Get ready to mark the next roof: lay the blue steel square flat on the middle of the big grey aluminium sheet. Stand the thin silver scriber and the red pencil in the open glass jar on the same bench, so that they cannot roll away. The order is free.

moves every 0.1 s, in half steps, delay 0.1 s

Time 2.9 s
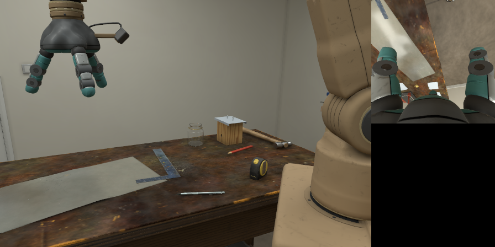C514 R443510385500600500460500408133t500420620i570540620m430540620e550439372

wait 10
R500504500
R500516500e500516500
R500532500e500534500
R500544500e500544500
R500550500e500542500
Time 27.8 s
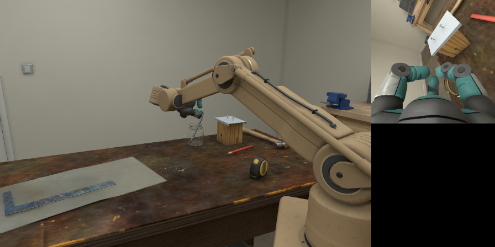C514 R518557547577540550468592477015t500482610i515509612m484509612e534510436

R583504433464500529500t500491500i508505498m492505498
R591520443460502534500t500490500i510506499m490506499
R597526449460502539500t500489500i511506500m489506500
R597532456462504543500t500489503i511507503m489506503
R598538461466506545500t500491504i509505504m492505504
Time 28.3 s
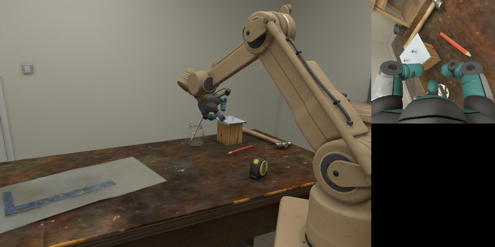C514 R541561530559575531444566450040t500469610i526515609m474515609e552484425

R598544470471508548500t500495503
R596548476477508549500
R597552486483510548500t500499500
R593556498488512547500
R578556517493510543500
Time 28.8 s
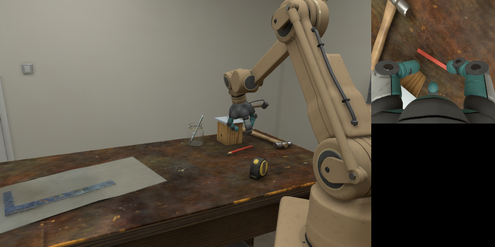C514 R567574524522597509420523445055t500462613i533519613m467519613e570477423

R562552533498508534500
R540542538500506523500
R520526533500502516500
R507512519
hold
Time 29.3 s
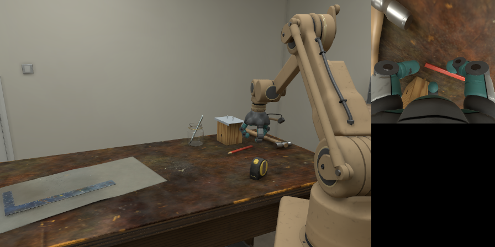C514 R578585532497600507414501449055t500462613i533519613m467519613e581484432

hold
hold
R496520507
R490542513
R490548517500498500500
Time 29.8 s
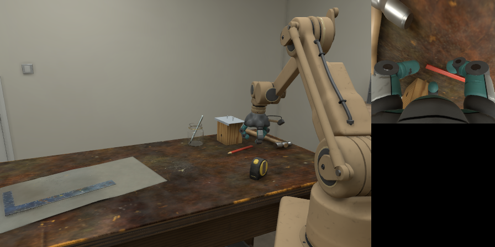C514 R578588533497600507414501449055t500462613i533519613m467519613e581486434

R492542514t500502499i499499499m501500499
R495530509t500505497i496498497m504498497
R498520503t500505497
R499510502t500504498i496498498m504498498
R500504500t500504499i496498499m503498499
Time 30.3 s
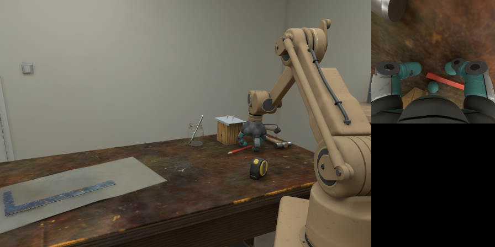C514 R576597535497600507415501448048t500466610i530517610m470517611e580492439

R499504502t500506499m503498499
Ri495497500m505497499
Rt500505500m505497499
R500504500t500505500i496498500m505497500
Rt500505500i496497500m504497500
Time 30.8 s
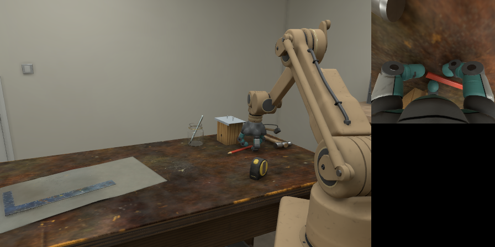C514 R576597535497600506415501448036t500473609i526515610m476514610e580493440

Rt500505500i496498500m504497500
R501504503t500505500i496498500m505497500
Rt500505500i496497500m505497501
Rt500505500i496497500m506497503
R501506503t500505500i496497500m506497501
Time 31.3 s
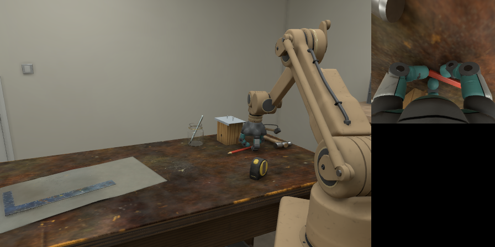C514 R576597535497600506414501448023t500480610i522512610m482511611e580493440

Rt500505500i495497502m506497500
Rt500505500i495497503
Rt500501499i499499498m501499499
Rt500502497i496498495m504498496
Rt500503495i494497492m507496492
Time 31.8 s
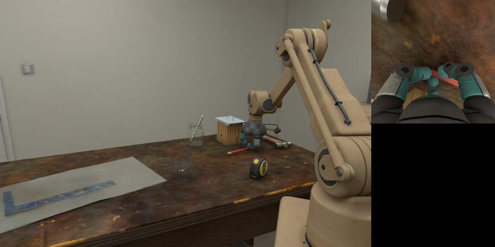C514 R576597535497600506414501448015t500485610i519511611m485508613e580493440

R499508502i493496493m508496493
hold
R499506502t500501499
R499502502t500501500
R500494500
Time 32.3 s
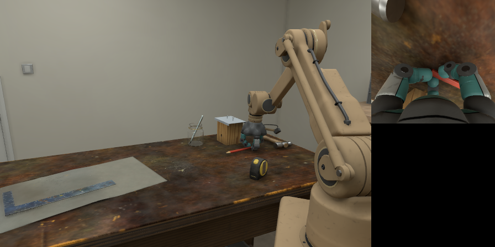C514 R576597535497600506415501448014t500487606i519511610m485508612e580493440

R501486498m508496493
R503474495i492496493
R505464489t500502499i493496495
R506454483
R507448481i493496494
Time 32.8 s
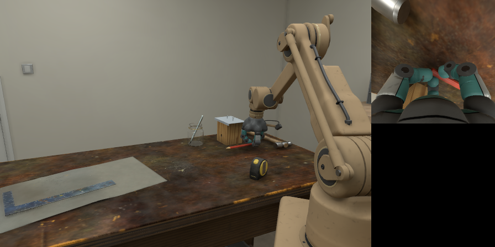C514 R577591534497600507415501448014t500487607i519511610m486508612e580489437

R509448482
R505468489
R502488497
hold
hold
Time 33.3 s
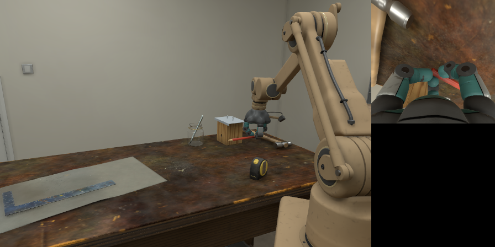C514 R578583531497600507415501448013t500487607i519511610m486508612e581483431

R495474501501498494500
R484446507503498488500
R467422513507494474500
R453408520510490460500
R438404528517488449500
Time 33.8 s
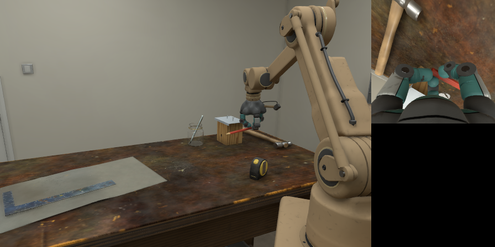C514 R574570533511599510417515446013t500487607i519511610m486508612e577480428

R429406532522486445500
R423410535527484444500
R420416536533484445500
R417424536538484446500
R412428538541484448500
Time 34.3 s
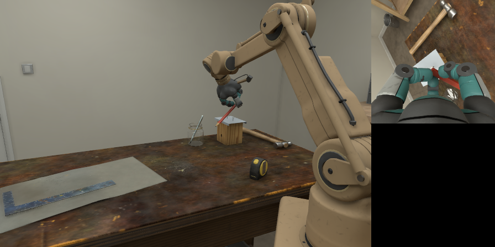C514 R555546542553577535444563446013t500487607i519511610m486508612e563479424

R405436541543484451500
R402442541543484456500
R399456539540484461500
R402474534536484468500
R423500523528488477500
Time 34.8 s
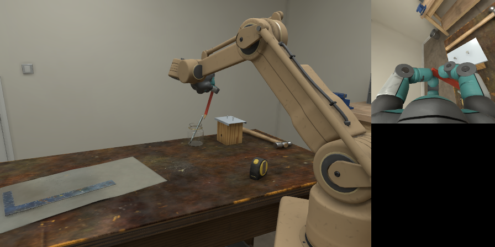C514 R529531553569534564482594470013t500487607i519511610m486508612e548488426

R449516511518490485500
R476514504510494492500
R493506500
Rm507496494
hold
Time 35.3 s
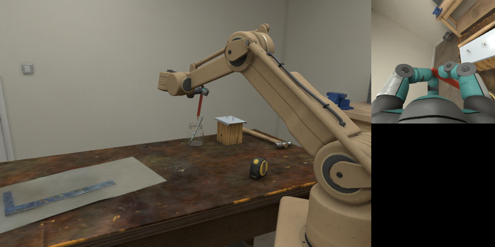C514 R520533555567519571493598480013t500487607i519511610m486508612e541495429

R501502498
R499518497t500502498
R495538492
R492552490
R490560489
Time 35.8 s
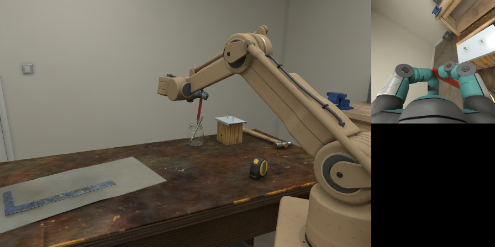C514 R519540554567519571493598480013t500487607i519511610m486508612e540497430

R490564489
R490564489
R490558489
R492550490
R495540492
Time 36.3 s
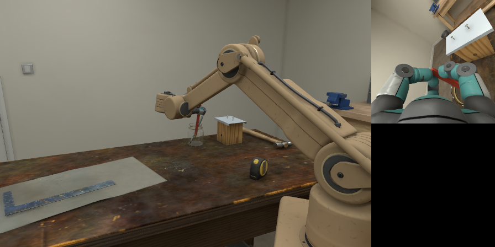C514 R516555552567519572493598480013t500487607i519511610m486508612e537502432

R496528495t500501499i494497496m506497495
R498514496i498499499m502499499
Rt500499500i501500500m500500499
Rm499501498
Rt500498500m498501497
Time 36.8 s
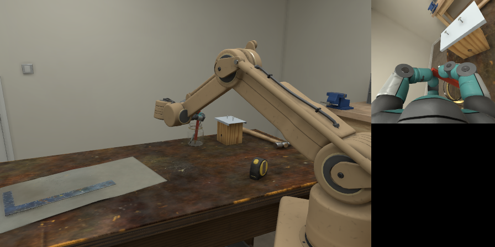C514 R515560551567519571493598480014t500487607i520511610m486508612e535506433

Rt500498500i501501500m497502498
Rt500496500i503502500m496503499
Rt500492502i504502500m495503500
Rt500492502i502501500
Rt500494502
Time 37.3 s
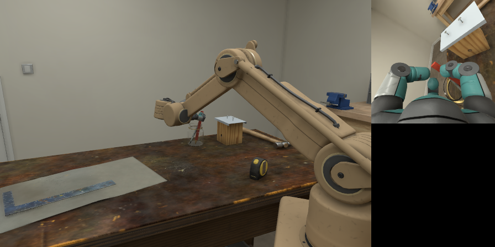C514 R515560551567519571493598480025t500480608i523513610m481511609e535505433

Ri499499500
Ri498499500
hold
hold
R490486489
R478472478t500498501i501501500m498501500
